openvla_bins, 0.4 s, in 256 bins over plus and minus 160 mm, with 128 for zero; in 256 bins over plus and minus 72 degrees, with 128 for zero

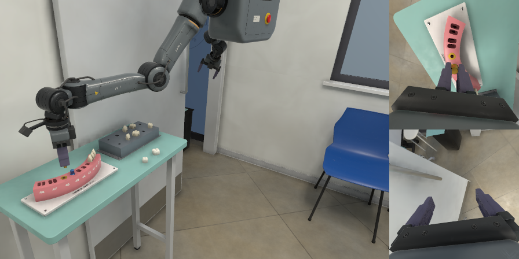R 76 -354 1726, -31 54 78, 91 40 8, 94. L -427 101 899, -5 90 43, -50 -40 77, 17. Base. Camera 618, 6 -90 -42

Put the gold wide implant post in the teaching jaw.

128 128 128 128 128 128 255 123 149 130 128 121 125 1 128 128 128
